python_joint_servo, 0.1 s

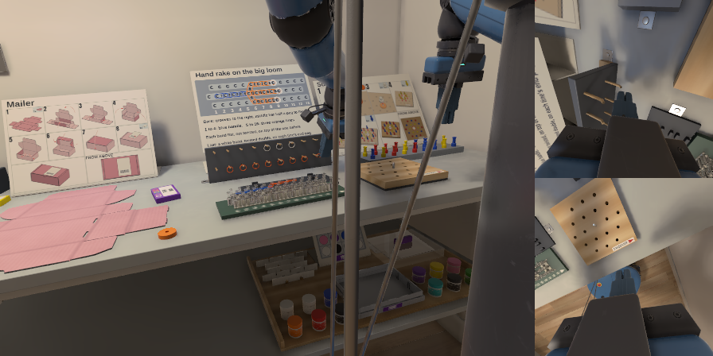R joints -5 -2 119 -1 -109 5, 437 -187 162, 14 0 -99, 0 -100 0, 2. L joints -24 34 45 -20 -63 -46, 657 36 56, 38 17 -91, -89 -20 -41, 1. Torso joints 755. Base. Camera -223 172 250, 96 5 -28, 2 -100 -8
right.servo_j([-0.089, -0.035, 2.069, -0.015, -1.894, 0.080])
right.gripper.move(0.002)
left.servo_j([-0.415, 0.589, 0.788, -0.350, -1.106, -0.798])
left.gripper.move(0.001)
torso.move(0.755)
base.move(0.000, 0.000, 0.000)

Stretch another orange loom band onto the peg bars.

right.servo_j([-0.090, -0.034, 2.070, -0.015, -1.897, 0.081])
right.gripper.move(0.006)
left.servo_j([-0.398, 0.587, 0.813, -0.275, -1.167, -0.987])
left.gripper.move(0.005)
